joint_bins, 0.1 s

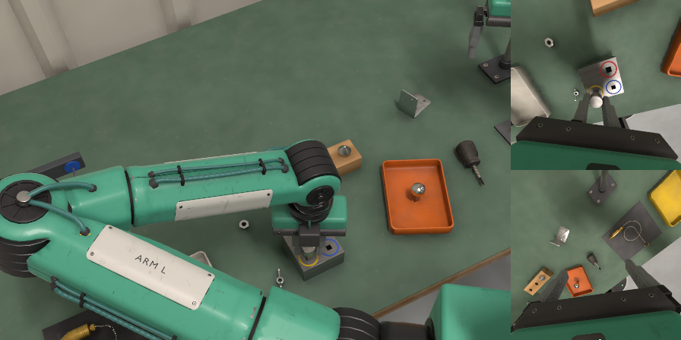R joints 103 8 -89 67 -79 97 -120, 665 22 1077, 0 0 -100, 0 -100 0, 110. L joints -38 107 32 144 93 -76 70, 336 321 929, -2 1 -100, 12 -99 -1, 24. Torso joints 586. Camera -151 266 1858, 55 15 -82, 16 -98 -7

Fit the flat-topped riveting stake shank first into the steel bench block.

128 128 128 128 128 128 128 255 125 129 126 128 124 131 129 0 128
